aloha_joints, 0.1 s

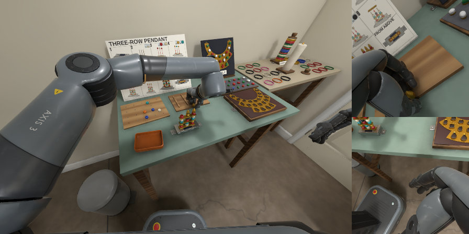R joints -51 79 75 112 134 -110 22, 265 -435 1015, -60 47 -65, 79 25 -56, 96, tips 17 -13 122, 29 106 123, 6 107 125, -18 107 121. L joints 104 18 -88 69 -115 81 -86, 601 -120 873, 11 3 -99, -94 -31 -11, 21, tips 16 -28 123, 25 -65 124, 6 -66 125, -13 -40 66. Torso joints 512. Base. Head -2 46. Camera 131 -3 1268, 69 -3 -72, -4 -100 0
[1.813, 0.320, -1.535, 1.202, -2.015, 1.422, -1.499, 0.22, 0.016, -0.028, 0.123, 0.025, -0.065, 0.124, 0.006, -0.066, 0.125, -0.013, -0.040, 0.066, -0.888, 1.383, 1.309, 1.959, 2.331, -1.927, 0.382, 1.00, 0.017, -0.013, 0.122, 0.029, 0.106, 0.123, 0.006, 0.107, 0.125, -0.018, 0.107, 0.121, 0.512, 0.000, 0.000, 0.000, -0.036, 0.804]

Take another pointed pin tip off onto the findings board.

[1.827, 0.329, -1.526, 1.208, -2.005, 1.433, -1.507, 0.22, 0.016, -0.029, 0.123, 0.025, -0.065, 0.124, 0.006, -0.066, 0.125, -0.013, -0.041, 0.066, -0.888, 1.382, 1.309, 1.960, 2.331, -1.927, 0.382, 1.00, 0.017, -0.013, 0.122, 0.029, 0.106, 0.124, 0.006, 0.107, 0.125, -0.018, 0.107, 0.121, 0.512, 0.000, 0.000, 0.000, -0.036, 0.804]
